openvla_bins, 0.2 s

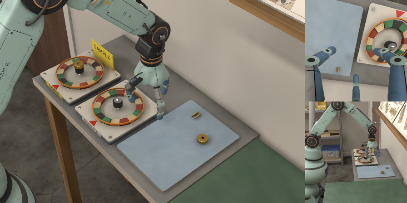R -3 -2 1304, 0 72 70, -36 -65 67, 100, tips 0 -63 147, 48 28 147, -49 28 147. Base. Camera 1002, -1 -72 -69

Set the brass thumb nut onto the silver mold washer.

167 145 117 128 109 109 146 128 133 128 123 125 128 133 125 128 128 128 128
